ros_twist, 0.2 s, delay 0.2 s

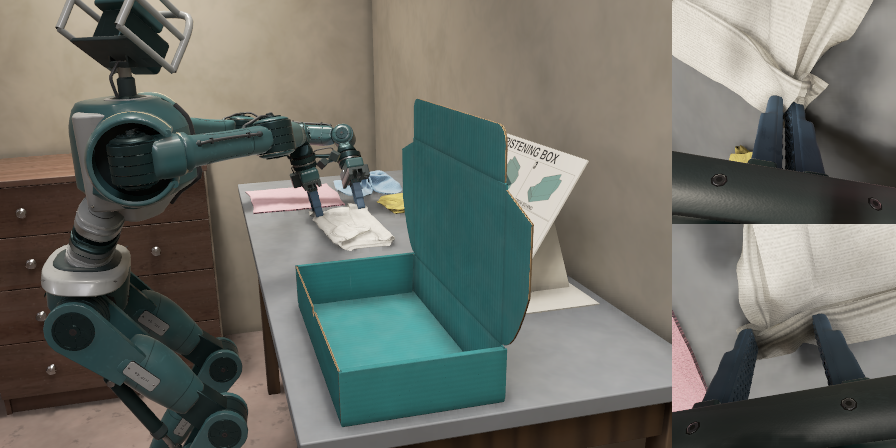R 459 192 22, 20 -1 -98, 1 -100 1, 47. L 581 198 20, 7 -56 -83, -1 83 -56, 5. Base. Camera 187 -1486 497, 18 94 -29, 98 -20 -4

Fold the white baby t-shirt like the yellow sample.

right_twist: {linear: {x: 0.004, y: 0.002, z: -0.010}, angular: {x: 0.00, y: 0.00, z: 0.00}}
right_gripper: {position: 0.047}
left_twist: {linear: {x: 0.000, y: 0.000, z: 0.000}, angular: {x: 0.00, y: 0.00, z: 0.00}}
left_gripper: {position: 0.000}
cmd_vel: {linear: {x: 0.000, y: 0.000}, angular: {z: 0.00}}
